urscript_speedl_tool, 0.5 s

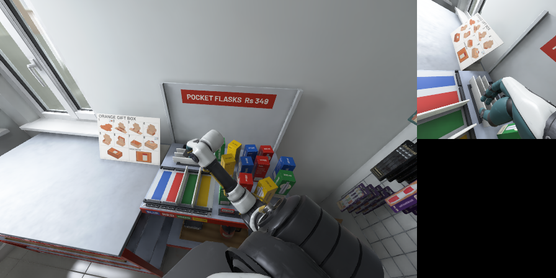R -77 530 478, -9 99 5, -59 -10 80, 12, tips 15 34 124, 24 60 126, 6 61 126, -10 40 66, -21 40 59. Base. Head -40 40. Camera 674, 0 65 76, 100 0 0

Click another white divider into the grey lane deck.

speedl(in_tool([-0.085, 0.183, 0.082, -0.05, -0.16, 1.02]), a=5)
rq_move(223)
set_thumb([0.000, 0.000, 0.000])
set_index([0.000, 0.000, 0.000])
set_middle([0.000, 0.000, 0.000])
set_ring([0.000, 0.000, 0.000])
set_little([0.000, 0.000, 0.000])
set_base([0.000, 0.000, 0.000])
set_head([0.00, 0.00])
